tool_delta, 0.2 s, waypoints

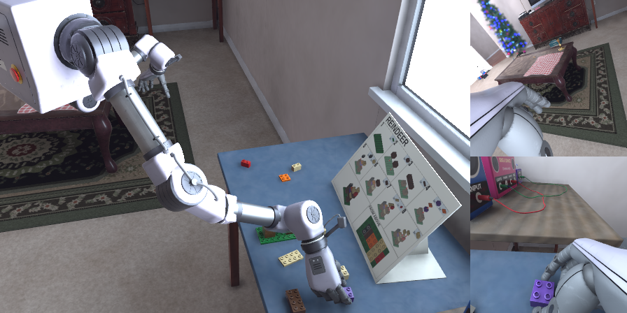R 259 904 650, 50 87 2, -8 7 -99, 23, tips 15 17 125, 22 67 126, 5 44 74, -11 40 66, -27 38 59. L -331 799 1561, 8 99 9, 76 0 -65, 96, tips 15 12 123, 26 -105 124, 5 -106 125, -16 -106 122, -40 -102 103. Base. Camera 1664, -1 59 81, 100 2 0

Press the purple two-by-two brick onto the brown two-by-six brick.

R500500500500500500493t500505500i499494500m500500499r500500500l500500500 L500500500 B500500500
